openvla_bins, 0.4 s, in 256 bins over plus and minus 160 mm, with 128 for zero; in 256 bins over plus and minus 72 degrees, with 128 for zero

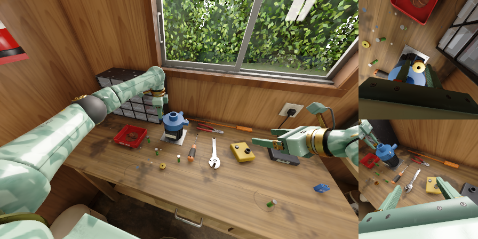R 307 60 424, -32 4 95, 91 -28 32, 90. L -103 -33 669, 0 76 65, 2 -65 76, 39. Base. Head 17 41. Camera 576, 0 -75 -66

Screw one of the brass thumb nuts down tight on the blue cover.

128 128 128 128 128 128 209 128 128 128 128 59 68 91 128 128 128 128 128
